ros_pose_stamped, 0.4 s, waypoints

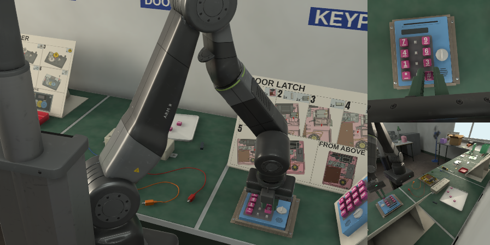R 314 -332 845, 38 -3 -92, -8 -100 0, 16. Base. Camera -589 -344 1562, 85 23 -48, 27 -96 1
pose: {position: {x: 0.3141, y: -0.3317, z: 0.8448}, orientation: {x: 0.980, y: -0.041, z: 0.194, w: 0.008}}
gripper: {position: 0.0157}
base: {forward: 0.0000, left: 0.0000, turn_left: 0.000}

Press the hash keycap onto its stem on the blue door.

pose: {position: {x: 0.3147, y: -0.3301, z: 0.8439}, orientation: {x: 0.980, y: -0.041, z: 0.194, w: 0.008}}
gripper: {position: 0.0000}
base: {forward: 0.0000, left: -0.0001, turn_left: 0.000}
